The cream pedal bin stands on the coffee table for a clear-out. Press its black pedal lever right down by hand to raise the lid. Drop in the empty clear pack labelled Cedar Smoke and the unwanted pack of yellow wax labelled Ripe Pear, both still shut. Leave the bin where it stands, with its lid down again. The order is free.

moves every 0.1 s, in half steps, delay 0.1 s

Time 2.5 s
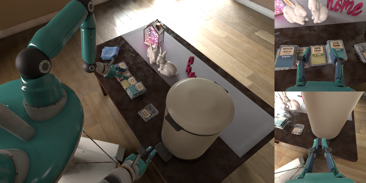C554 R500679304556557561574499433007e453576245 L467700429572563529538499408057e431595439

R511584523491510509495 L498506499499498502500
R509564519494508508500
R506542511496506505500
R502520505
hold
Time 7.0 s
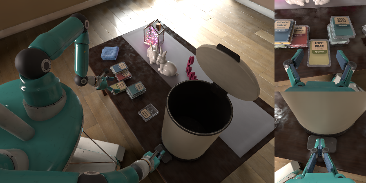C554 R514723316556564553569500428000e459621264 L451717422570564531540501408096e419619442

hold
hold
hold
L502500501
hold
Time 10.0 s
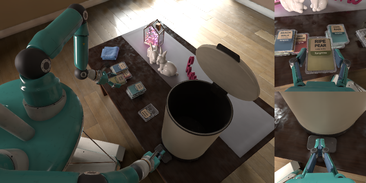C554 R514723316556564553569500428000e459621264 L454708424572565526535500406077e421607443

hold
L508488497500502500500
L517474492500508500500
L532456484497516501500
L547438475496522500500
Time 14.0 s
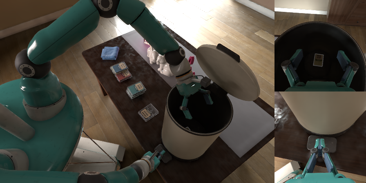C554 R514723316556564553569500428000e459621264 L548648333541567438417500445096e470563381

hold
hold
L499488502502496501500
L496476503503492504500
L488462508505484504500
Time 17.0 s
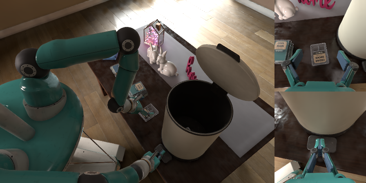C554 R514723316556564553569500428000e459621264 L498704373560570538545509411096e482596376

L497516505
L501504503
hold
hold
L502508501500500500500
L504518502498498499500
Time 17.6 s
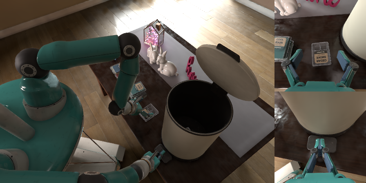C554 R514723316556564553569500428000e459621264 L498707374559570540549509413096e482602376

L506534505497496496500
L510546507497496496500
L506546505496496498500
L505540503
L502538501
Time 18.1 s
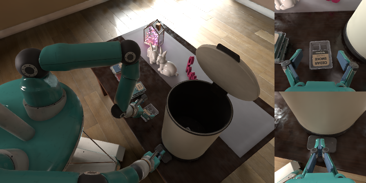C554 R514723316556564553569500428000e459621264 L499717376560569541552506414096e481611378

L502534501
L500526500
L500516500500500500479
L500510500
L502506501
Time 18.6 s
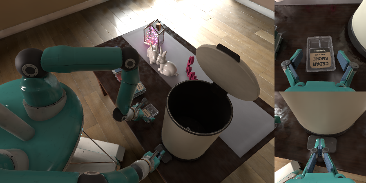C554 R514723316556564553569500428000e459621264 L500725376560569541552505415095e480619378

hold
L501500498
hold
hold
L500492500
L500482500
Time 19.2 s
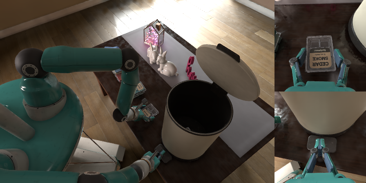C554 R514723316556564553569500428000e459621264 L500726376560569541552505415077e480620378

L502466501
L502456501
L502460501
L503474499
L503488499
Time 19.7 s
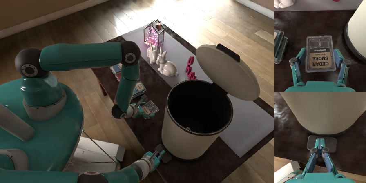C554 R514723316556564553569500428000e459621264 L500717376560569540552505415077e481612378

hold
hold
L503486504
L505470504500502500500
L512446508500504500500
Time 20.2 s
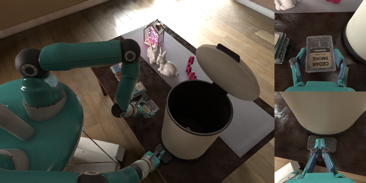C554 R514723316556564553569500428000e459621264 L500714376560569540552505415077e482609378

L518426508500506500500
L522410510500506500500
L521402512500508500500
L521398512501508498500
L519396511501508498500
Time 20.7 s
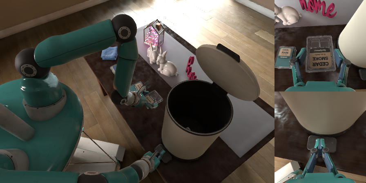C554 R514723316556564553569500428000e459621264 L504692379562569536546505411077e479588381

L519396511501508498500
L519396511501508498500
L518398508499510497500
L517396506500510496500
L517396506500510496500
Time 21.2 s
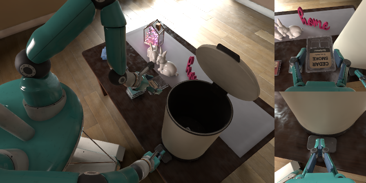C554 R514723316556564553569500428000e459621264 L509664381567567531539504408077e466559385

L519396502500510496500
L523398493501512494500
L529402480501514494500
L538416460501518494500
L549432443498520495500
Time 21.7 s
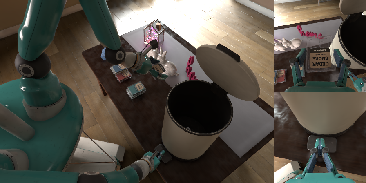C554 R514723316556564553569500428000e459621264 L515636378574563523528502404077e445538386

L557452430497522496500
L559470420498522499500
L562488414498522499500
L565498413498522499500
L565512418498522499500
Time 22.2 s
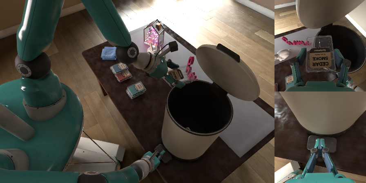C554 R514723316556564553569500428000e459621264 L530627358578562507508501400077e444536380

L564526424499520502500
L563546435499520502500
L558562446498518504500
L544566463499514506500
L528562478499510506500
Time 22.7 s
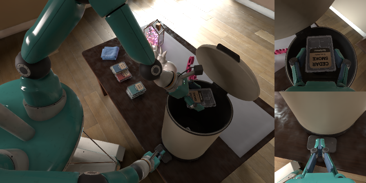C554 R514723316556564553569500428000e459621264 L546638339576564492490500400077e460546371

L515548487500508504500
L507534494501504503519
L504516497
hold
L502500501
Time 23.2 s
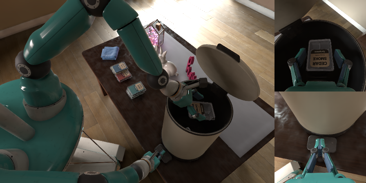C554 R514723316556564553569500428000e459621264 L549647337574567489486500401086e467554369

hold
hold
hold
hold
L496488498
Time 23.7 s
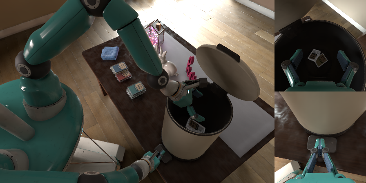C554 R514723316556564553569500428000e459621264 L549647337574567489486500401096e467554369

L491472496500498500500
L479448493500496500500
L466430488500492500500
L448424480500490500500
L432430475499488502500
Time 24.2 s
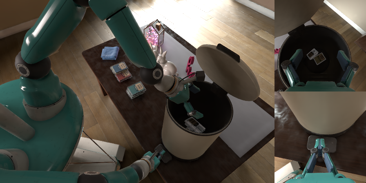C554 R514723316556564553569500428000e459621264 L543635334575566492490500401096e460547369

L419448471499488502500
L409466469502490501500
L403480466502490501500
R500508500 L403488466499490502500
R500502500 L410492467499490502500
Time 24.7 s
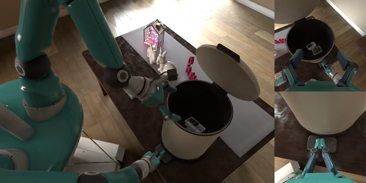C554 R514723316556564553569500428000e459621264 L519624326575566500500500400096e445534365

R500494500 L419492471500490500500
R500486500 L439494478
R500480500 L462496487500496500500
R500480500 L481498493
R499482502
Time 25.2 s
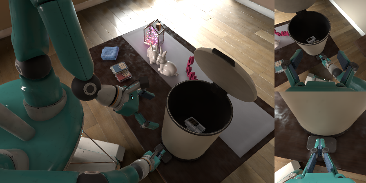C554 R514720316555564553569500427000e460618264 L502622320575566504506500400096e438529360

R501486503
R499488502
R500490500
R500490500
R500490500
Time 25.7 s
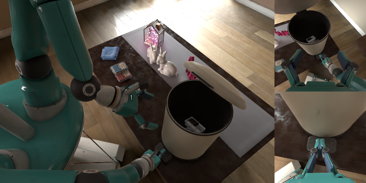C554 R514717316555565553569500427000e460615264 L502623320575566504506500400096e437529359

R498488499
R496482498
R491472496501500498540
R480450486501500498540
R464434477500500500540
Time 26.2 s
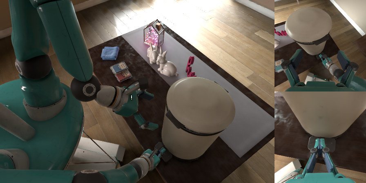C554 R513712316556564553569500427003e460610263 L502623320575566504506500400096e438529359

R453432469500500500540 L497496501
R447442467500500500540
R458458472500500500540
R474474484500500500540
R487488494500500500534
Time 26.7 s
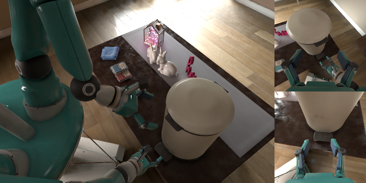C554 R502698308556564552569500427069e459593254 L502623320575566504506500400096e437529360

hold
R498498499
hold
hold
hold
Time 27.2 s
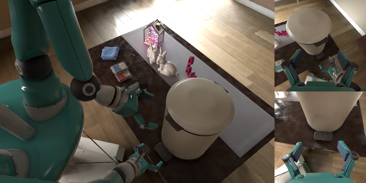C554 R501697307556564552569500427096e459592253 L502623320575566504506500400096e437529359

hold
L498496499
hold
hold
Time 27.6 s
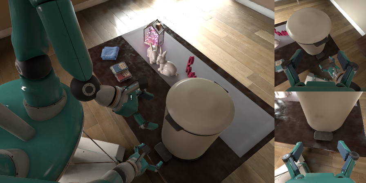C554 R501697307556564552569500427096e459592253 L502622320575566504506500400096e437529359

L497498501
hold
hold
hold
hold
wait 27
done
